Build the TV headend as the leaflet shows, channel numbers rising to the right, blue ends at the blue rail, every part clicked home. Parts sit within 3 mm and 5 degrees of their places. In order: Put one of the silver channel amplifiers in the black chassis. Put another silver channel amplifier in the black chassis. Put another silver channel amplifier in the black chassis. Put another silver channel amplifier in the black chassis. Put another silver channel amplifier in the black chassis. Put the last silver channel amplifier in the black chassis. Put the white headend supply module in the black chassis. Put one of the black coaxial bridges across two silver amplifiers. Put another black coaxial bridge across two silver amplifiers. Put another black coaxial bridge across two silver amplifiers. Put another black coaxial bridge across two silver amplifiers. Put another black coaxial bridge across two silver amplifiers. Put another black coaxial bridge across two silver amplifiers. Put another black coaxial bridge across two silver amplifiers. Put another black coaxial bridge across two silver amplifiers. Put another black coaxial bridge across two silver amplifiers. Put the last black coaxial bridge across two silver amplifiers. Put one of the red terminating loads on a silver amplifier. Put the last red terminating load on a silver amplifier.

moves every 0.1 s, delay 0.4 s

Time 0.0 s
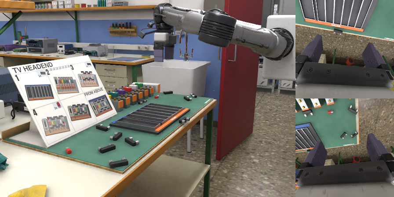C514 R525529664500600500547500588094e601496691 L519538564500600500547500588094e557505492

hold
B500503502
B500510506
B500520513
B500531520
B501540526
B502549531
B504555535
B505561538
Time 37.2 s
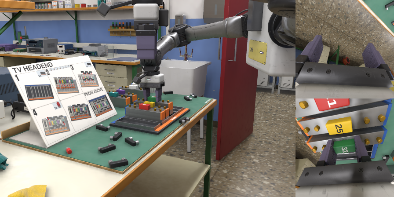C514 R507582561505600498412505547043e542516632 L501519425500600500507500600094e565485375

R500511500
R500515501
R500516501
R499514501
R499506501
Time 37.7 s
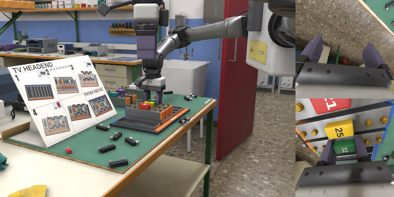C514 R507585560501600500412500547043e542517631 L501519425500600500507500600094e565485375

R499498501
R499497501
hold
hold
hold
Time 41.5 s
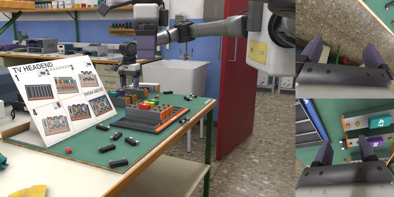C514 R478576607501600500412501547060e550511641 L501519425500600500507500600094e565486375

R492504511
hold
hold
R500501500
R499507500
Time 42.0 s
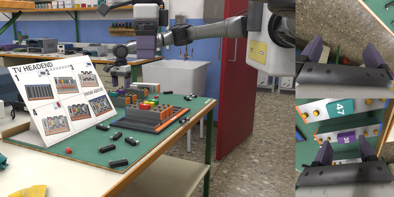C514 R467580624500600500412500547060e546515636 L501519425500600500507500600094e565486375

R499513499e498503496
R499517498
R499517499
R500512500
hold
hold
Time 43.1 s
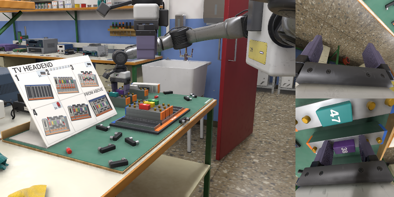C514 R466588624500600500412500547060e544519633 L501519425500600500507500600094e565485375

hold
hold
hold
hold
R501496499
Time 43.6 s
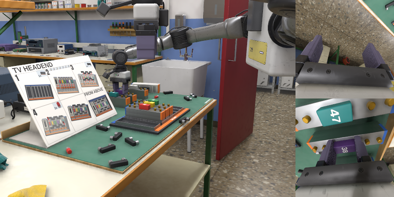C514 R466588624500600500412500547044e544519633 L501519425500600500507500600094e565485375

R504491497
R512482492
R521474486
R529471478500500499500
R534472472e518482520
R536476466499500499500
R536480463499500499500
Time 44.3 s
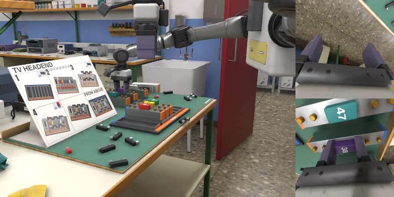C514 R469584622500600500412500547043e547516636 L501519425500600500507500600094e565485375

R535485459499500498500
R534489457499500498500
R532493455
R530498454499500499500e494500495
R528505453e488501490
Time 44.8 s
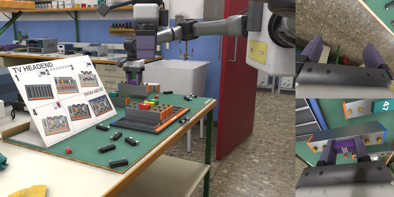C514 R487571607501600500412501547043e556509647 L501519425500600500507500600094e565486375

R526511454499500498500
R523519460
R517523468
R510520480
R504513491
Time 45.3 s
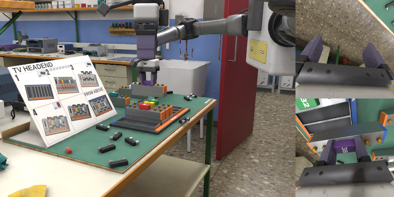C514 R504569584503600499412503547043e555508646 L501519425500600500507500600094e565485375

R501506498
hold
R500499500499499500500
hold
R500499500500500500500
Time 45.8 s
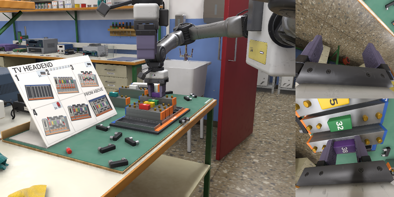C514 R512579569504600498412505547043e549515640 L501519425500600500507500600094e565485375

hold
hold
R499502501
R499505501500500499500
R498505501
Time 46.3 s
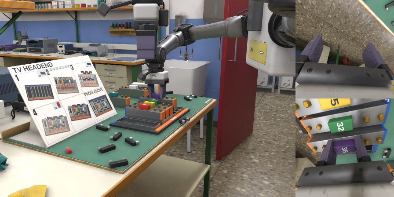C514 R512580569504600497412505547043e549515640 L501519425500600500507500600094e565485375

R497503501
R499504501501500502500
R501505500502500504500
R501508500502500504500
R501509500
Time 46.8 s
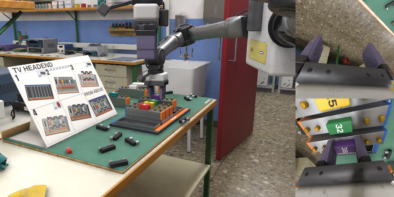C514 R512582569505600498412506547043e549516639 L501519425500600500507500600094e565485375

R500511500501500501500
R500515500
R501516500
R501515501
R500506501e500501500
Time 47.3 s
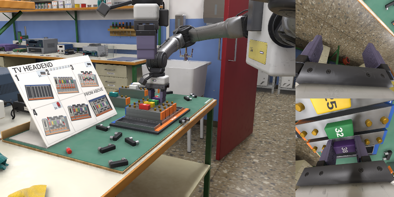C514 R512584569501600500412501547043e549517639 L501519425500600500507500600094e565485375

R500499501e500497501
R500497501e499495500
Re499497499
hold
hold
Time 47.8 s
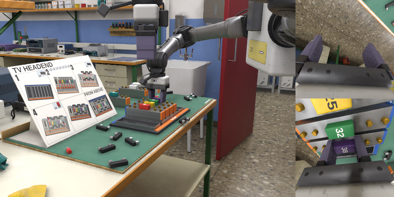C514 R512585569500600500412500547043e549517639 L501519425500600500507500600094e565486375

R500499501
hold
hold
hold
hold
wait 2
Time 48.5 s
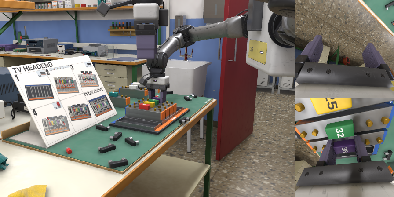C514 R512585569500600500412500547043e549517639 L501519425500600500507500600094e565485375

hold
R500499501500500500517
R500500501
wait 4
R500500499
R500496500
R500490502
R499483510
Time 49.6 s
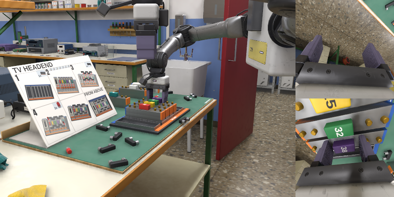C514 R512585569500600500412500547060e549517639 L501519425500600500507500600094e565485375

R499477520
R496477533
R491482543
R488489548
R485494550
R483498550e517493512
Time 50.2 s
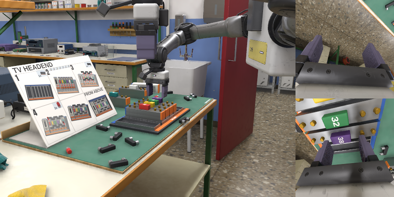C514 R512578573500600500412500547060e552513642 L501519425500600500507500600094e565485375

R481501550
R481503550
R481505549
R481506548
R480507548
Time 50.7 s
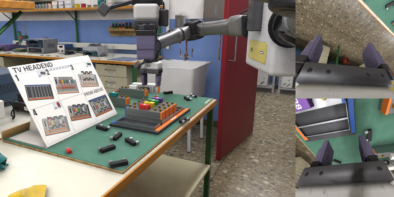C514 R505572599501600500412501547060e564509652 L501519425500600500507500600094e565485375

R479508549e497501498
R479509549e494501496
R479509547
R480509544
R484508536
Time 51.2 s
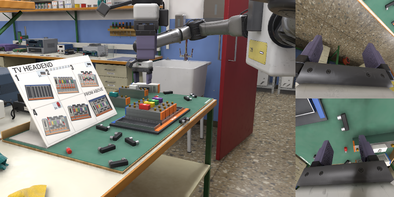C514 R494575625501600500412501547060e568509655 L501519425500600500507500600094e565486375

R489506524
R494503512
R497501504
R499500501
hold
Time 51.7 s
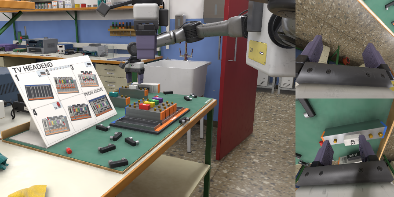C514 R483580649501600500412501547060e562512651 L501519425500600500507500600094e565486375

hold
R500505500
R499511500500500501500
R499516499
R500518499
R500514500
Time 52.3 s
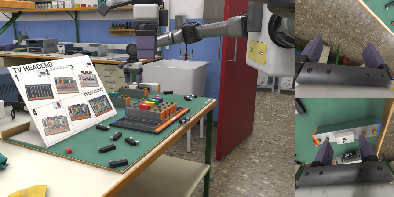C514 R482580652500600500412500547060e560513650 L501519425500600500507500600094e565486375

hold
hold
R500500500500500500473
hold
hold
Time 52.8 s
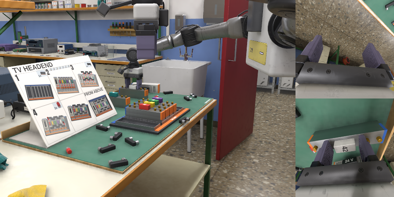C514 R482588652500600500412500547060e560517648 L501519425500600500507500600094e565486375

hold
hold
hold
hold
hold
hold
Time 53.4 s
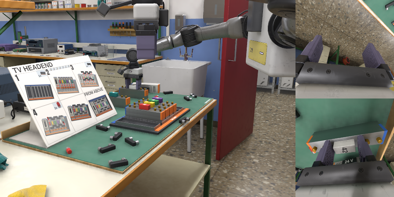C514 R481588652500600500412500547050e559517648 L501519425500600500507500600094e565486375

R501497499
R501493498
R504487492
R508482482e510486509
R513481470
R517485461499500499500
